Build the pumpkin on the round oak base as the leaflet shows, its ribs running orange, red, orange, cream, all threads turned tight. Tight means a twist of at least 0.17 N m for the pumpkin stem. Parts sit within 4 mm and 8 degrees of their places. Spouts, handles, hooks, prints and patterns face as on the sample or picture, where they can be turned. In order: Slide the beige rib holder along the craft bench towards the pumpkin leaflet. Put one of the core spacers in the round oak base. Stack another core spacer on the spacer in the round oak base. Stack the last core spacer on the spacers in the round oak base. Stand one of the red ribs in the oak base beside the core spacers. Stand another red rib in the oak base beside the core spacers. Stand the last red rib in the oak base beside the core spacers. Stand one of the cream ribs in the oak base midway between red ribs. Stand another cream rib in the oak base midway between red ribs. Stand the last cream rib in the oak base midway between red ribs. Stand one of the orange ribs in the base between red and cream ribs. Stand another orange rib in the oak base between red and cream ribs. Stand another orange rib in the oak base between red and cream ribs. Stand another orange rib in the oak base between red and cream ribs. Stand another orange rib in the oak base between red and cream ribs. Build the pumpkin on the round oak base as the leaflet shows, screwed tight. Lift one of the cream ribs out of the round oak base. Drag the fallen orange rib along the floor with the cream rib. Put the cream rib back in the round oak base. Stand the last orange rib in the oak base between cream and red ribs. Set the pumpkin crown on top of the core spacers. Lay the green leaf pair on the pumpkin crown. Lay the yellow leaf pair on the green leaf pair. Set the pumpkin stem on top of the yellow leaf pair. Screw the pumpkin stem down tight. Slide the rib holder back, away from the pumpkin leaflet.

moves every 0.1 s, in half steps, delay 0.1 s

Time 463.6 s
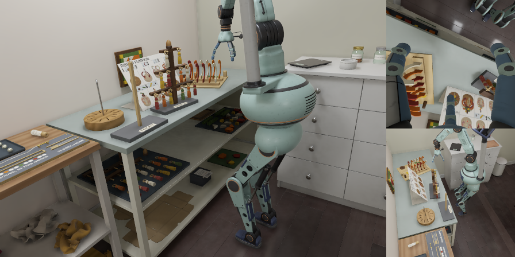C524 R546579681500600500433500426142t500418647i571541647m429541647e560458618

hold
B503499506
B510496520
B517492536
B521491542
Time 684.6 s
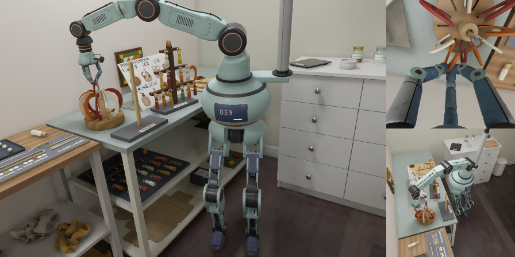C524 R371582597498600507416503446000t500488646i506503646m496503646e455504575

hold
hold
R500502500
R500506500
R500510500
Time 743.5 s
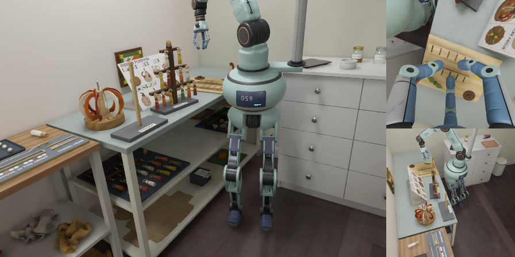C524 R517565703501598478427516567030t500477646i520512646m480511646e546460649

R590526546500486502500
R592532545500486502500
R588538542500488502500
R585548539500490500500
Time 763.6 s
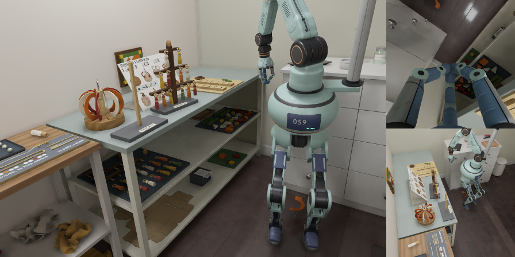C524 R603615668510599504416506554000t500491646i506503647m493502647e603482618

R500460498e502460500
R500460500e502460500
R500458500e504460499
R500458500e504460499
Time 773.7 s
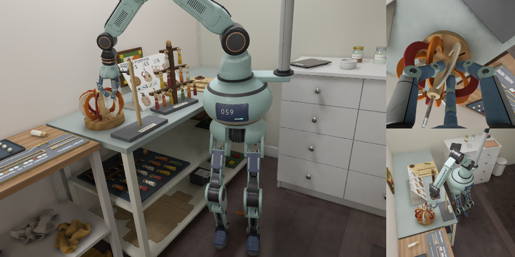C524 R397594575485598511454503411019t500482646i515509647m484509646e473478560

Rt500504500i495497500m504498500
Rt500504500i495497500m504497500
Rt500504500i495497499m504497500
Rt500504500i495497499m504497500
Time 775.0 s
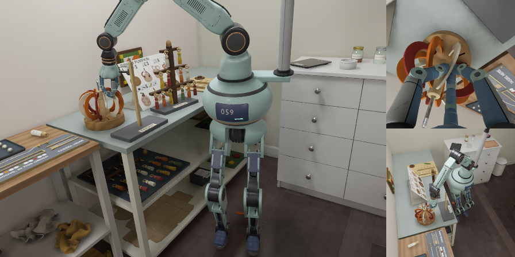C524 R397594575485598511454503411001t500489646i505504646m494504646e473478560

R500486500
R500478500
R500472500
R500470500i482486486m517487487
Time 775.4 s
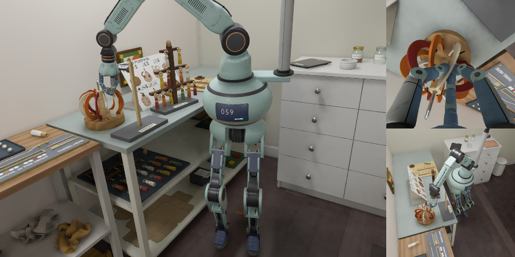C524 R397589575485598511454503411001t500489646i505504646m494504646e475476560

R500472500
R498484500
R500496502
hold
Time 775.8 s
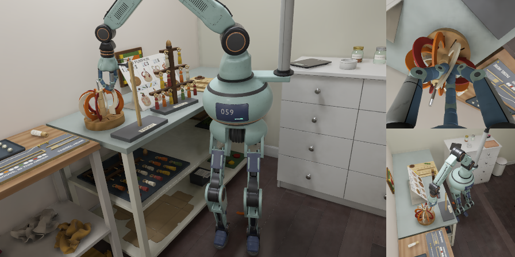C524 R397585575485598511454503411001t500489646i505504646m493504646e477474560

R500500500
R500496500i483485485
R502484500
R507466497
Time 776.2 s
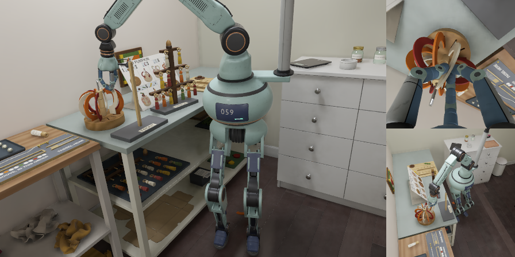C524 R397585575485598511454503411001t500489646i505504646m493504646e477474560

R523446492498502500500
R540430488496506501500
R556426493494508501500
R566428504494510499500
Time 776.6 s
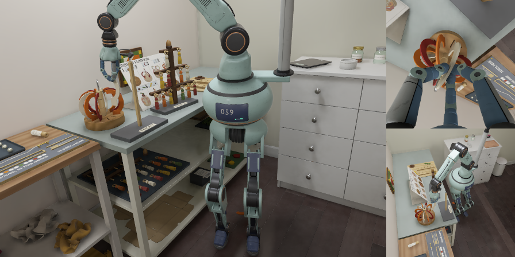C524 R404572573485598509451501413001t500489646i505504646m493504646e484467559

R566438528496514499500
R563450551498516500500m516487487
R558460570500516500500
R552468580500516500500
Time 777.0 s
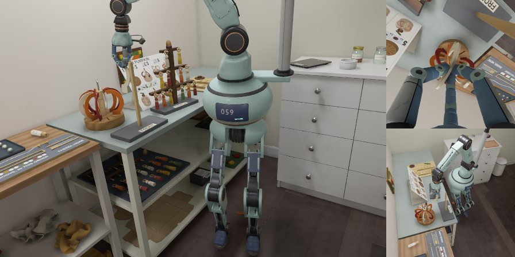C524 R419559583485598508441498419001t500489646i505504646m493504646e503456561

R542478580500516500500i484484485
R534486569502516500500
R524490552502512500500
R515494534502506500500
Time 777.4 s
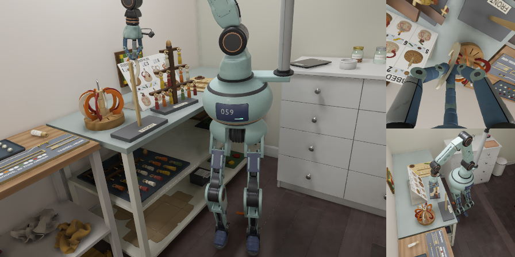C524 R427555597485598510433497426001t500489646i505504646m493504645e508453565

R507496517
R501500506502502500500i484484486m515487488
R500500500
hold
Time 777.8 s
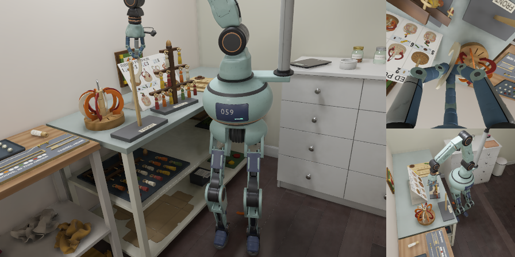C524 R428555600486598511432498427001t500489646i505504646m493504646e509453565

hold
B502503500
B506507500
B511512500
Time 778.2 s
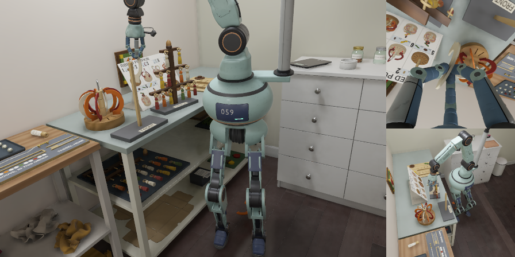C524 R429555599486598511432498427001t500489646i505504646m493504646e509453565

B516517500
B519521500
B523525500
B526528500
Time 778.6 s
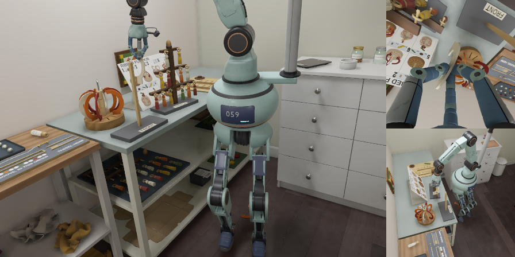C524 R434555590486598511432498427001t500489646i505504646m493504646e514453557

B529531500
Rt500518490i485484486m514487489 B531533500
B533535500
B534537500
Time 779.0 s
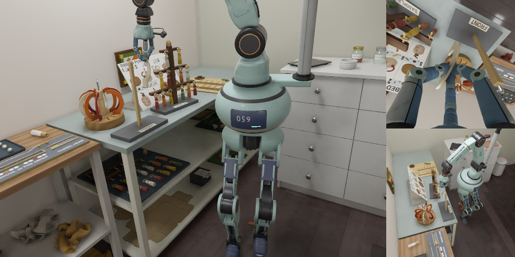C524 R445555572486598511432498427001t500489646i505504646m493504646e525453537

B534538500
B533537500
B533536500
B532535500
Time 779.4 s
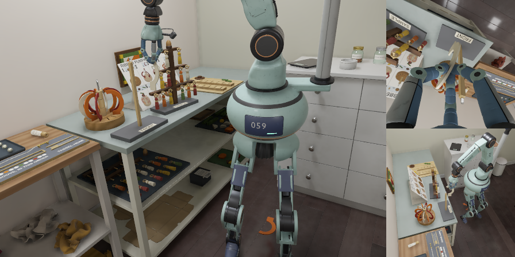C524 R457555553486598511432498427001t500489646i505504646m493504646e537453518

B530533500
B528530500
R498500502498500500500 B525527500
B522523500
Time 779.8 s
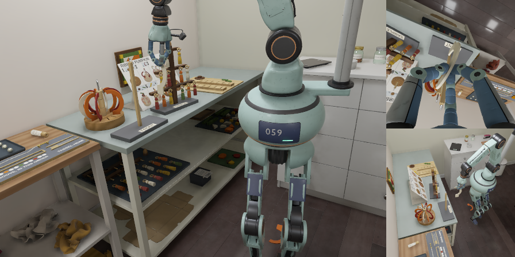C524 R465555538486598511432498427001t500489646i505504646m493504646e544453506

B518519500
Rt500518489i486483486m513487489 B513514500
B509510500
B505506500
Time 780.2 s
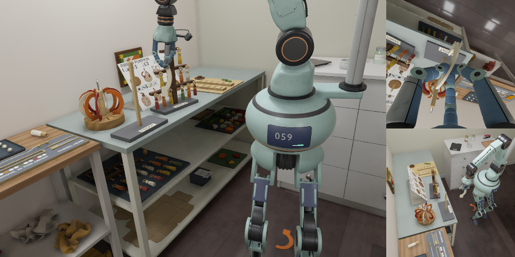C524 R470555529485598511432498427001t500489646i505504646m493504646e550453496

hold
hold
hold
R500502500
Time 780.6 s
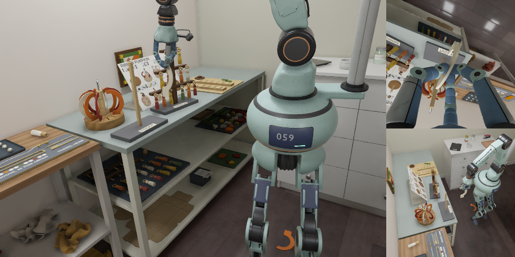C524 R471555529485598510432498427001t500488646i505503646m493504646e551453494

R502508500t500519489i486483487m512487490e500510500
R500518502e502520498
R501528504e502532498
R500532502500500500500e503540495
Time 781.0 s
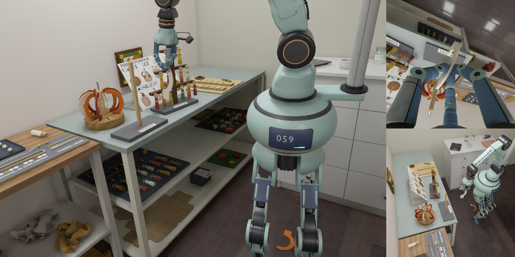C524 R471559529485598511432498427001t500488646i505503646m493503646e551457494

R500540500e501546496
R500548498e499548496
R500552498e498546498
R500548500e498544498
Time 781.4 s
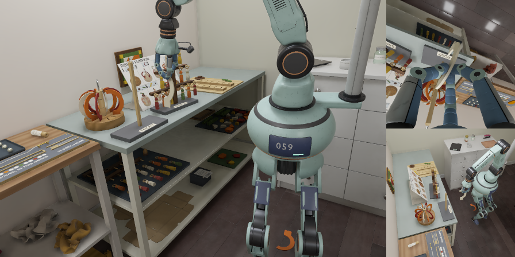C524 R471569529486598511432498427001t500488646i505503646m493503646e551467493

R500542500e500542498
R500540500e500542498
R500540498e500540498
R500538498e500540498
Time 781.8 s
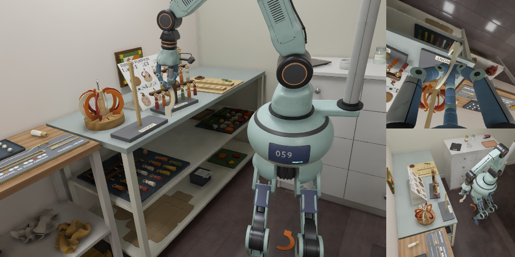C524 R471578529486598511432498427001t500488646i505503646m493503646e550476493

R500540500e499540496
R500544500e497542496
R500542500i487483487m511487491e497540496
R500538500e499540494
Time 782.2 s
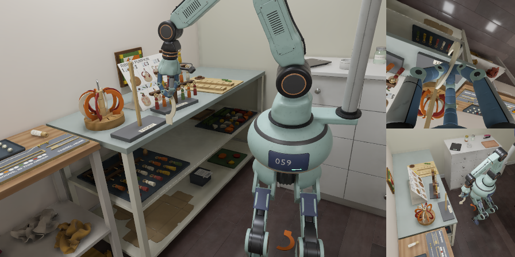C524 R471586529486598511432498427001t500488646i505503646m493503646e550483492

R500542498e497542494
R500542498e497542493
R500538500e498542492
R500540500e498544492
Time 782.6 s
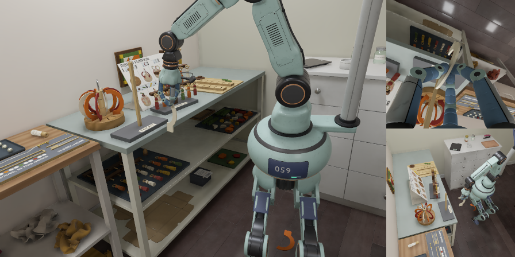C524 R471596528486598511432498427001t500488646i505503646m493503646e550494491

R500544498e496546491
R500544498e496546491
R500542500e496546491
R500540500e498546490
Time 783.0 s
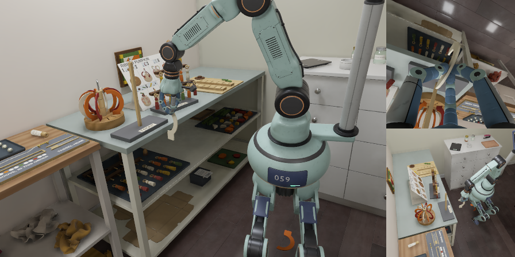C524 R471605528485598511432498427001t500488646i505503646m493503646e549504489

R500540500e498546488
R500540500e498546488
R500542500e496546489
R500540500t500520488i488482487m510487491e496544491
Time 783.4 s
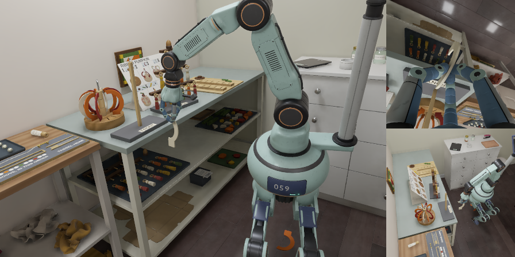C524 R471614528486598511432498427001t500488646i505503646m493503646e548514486

R500536502e497540493
R500534502e497538493
R500530502e499536494
R500520500e501526496
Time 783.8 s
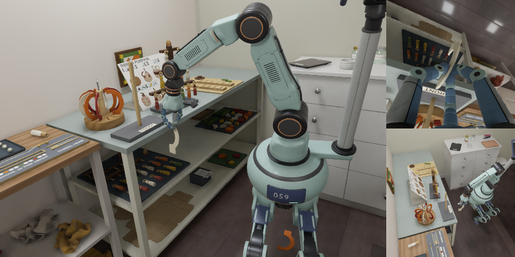C524 R471621528486598511432498427001t500488646i505503646m493503646e548521485

R500512500e500514498
hold
hold
hold
hold
